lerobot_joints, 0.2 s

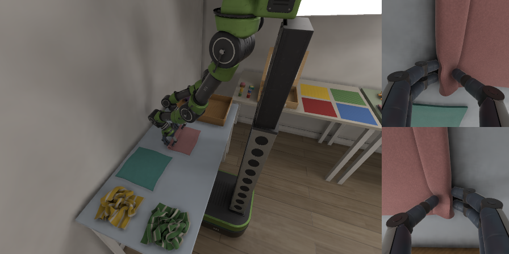R joints -16 23 41 11 -106 14, 449 -94 822, -7 0 -100, 100 0 -7, 19, tips 0 -19 146, 12 17 147, -12 18 147. L joints -16 21 44 12 -107 16, 439 92 821, -7 0 -100, -100 -1 7, 19, tips 0 19 146, 12 -17 147, -12 -17 147. Torso joints 816. Base. Camera -20 869 1760, 27 -70 -66, -93 -36 0
{"right_j1.pos": -15.6, "right_j2.pos": 22.8, "right_j3.pos": 40.8, "right_j4.pos": 11.2, "right_j5.pos": -106.1, "right_j6.pos": 14.3, "right_grip.pos": 15, "right_thumb_x.pos": 0.0, "right_thumb_y.pos": -18.6, "right_thumb_z.pos": 145.7, "right_index_x.pos": 11.5, "right_index_y.pos": 17.3, "right_index_z.pos": 147.2, "right_middle_x.pos": -11.5, "right_middle_y.pos": 17.7, "right_middle_z.pos": 147.3, "left_j1.pos": -16.2, "left_j2.pos": 20.5, "left_j3.pos": 44.4, "left_j4.pos": 11.8, "left_j5.pos": -107.2, "left_j6.pos": 15.7, "left_grip.pos": 15, "left_thumb_x.pos": 0.0, "left_thumb_y.pos": 18.6, "left_thumb_z.pos": 145.7, "left_index_x.pos": 11.5, "left_index_y.pos": -17.4, "left_index_z.pos": 146.9, "left_middle_x.pos": -11.5, "left_middle_y.pos": -17.3, "left_middle_z.pos": 146.9, "t1.pos": 815.7, "forward.pos": 0.0, "left.pos": 0.0, "turn_left.pos": 0.0}

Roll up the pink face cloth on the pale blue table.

{"right_j1.pos": -16.6, "right_j2.pos": 16.8, "right_j3.pos": 51.6, "right_j4.pos": 10.6, "right_j5.pos": -106.2, "right_j6.pos": 15.9, "right_grip.pos": 3, "right_thumb_x.pos": 0.0, "right_thumb_y.pos": -7.6, "right_thumb_z.pos": 141.7, "right_index_x.pos": 11.5, "right_index_y.pos": 8.3, "right_index_z.pos": 144.2, "right_middle_x.pos": -11.5, "right_middle_y.pos": 8.7, "right_middle_z.pos": 144.3, "left_j1.pos": -17.1, "left_j2.pos": 15.0, "left_j3.pos": 54.1, "left_j4.pos": 11.2, "left_j5.pos": -106.8, "left_j6.pos": 17.1, "left_grip.pos": 7, "left_thumb_x.pos": 0.0, "left_thumb_y.pos": 9.6, "left_thumb_z.pos": 142.7, "left_index_x.pos": 11.5, "left_index_y.pos": -10.4, "left_index_z.pos": 144.9, "left_middle_x.pos": -11.5, "left_middle_y.pos": -10.3, "left_middle_z.pos": 144.9, "t1.pos": 815.6, "forward.pos": 0.0, "left.pos": 0.0, "turn_left.pos": 0.0}
